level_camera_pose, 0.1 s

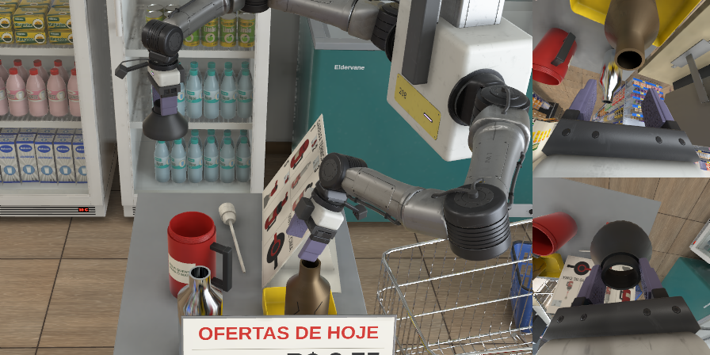R -214 916 1724, 0 100 0, -40 0 91, 53. L 110 989 1284, -41 90 -12, 28 0 -96, 70. Base. Camera 1281, 2 54 84, 100 -4 0
R446729681500600500460500591053 L527747571459590488528500404070 B500500500

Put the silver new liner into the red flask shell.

R446729681500600500460500591043 L513748569459590489527500404070
